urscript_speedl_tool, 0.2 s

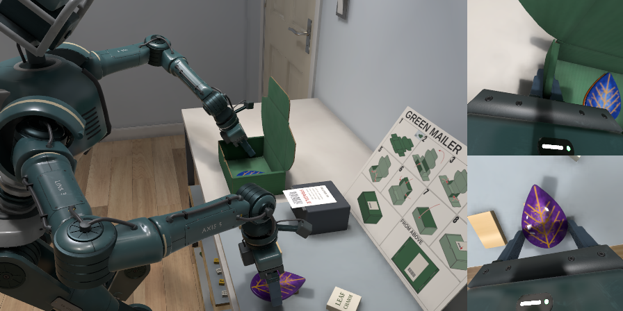R 71 662 644, 17 99 4, 22 0 -98, 87. L 52 672 1225, 53 84 11, 20 0 -98, 9. Base. Camera 1479, 0 49 87, 100 0 0

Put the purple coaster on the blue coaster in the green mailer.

speedl(in_tool([-0.012, -0.001, -0.113, 0.00, 0.00, 0.00]), a=5) # right
rq_move(68) # right
speedl(in_tool([0.000, 0.000, 0.000, 0.00, 0.00, 0.00]), a=5) # left
rq_move(255) # left
set_base([0.000, 0.000, 0.00])
